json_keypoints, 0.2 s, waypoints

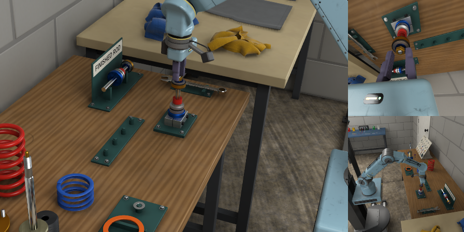R 613 -102 159, 0 0 -100, 9 100 0, 26. Camera 197 1211 860, 26 -82 -51, -94 -33 6
{"arm": {"points": [613.0, -101.2, 279.3, 611.2, -124.7, 159.4, 615.4, -78.8, 159.2]}}

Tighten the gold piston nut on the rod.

{"arm": {"points": [607.1, -101.8, 279.3, 616.3, -123.5, 159.4, 598.9, -80.9, 159.2]}}
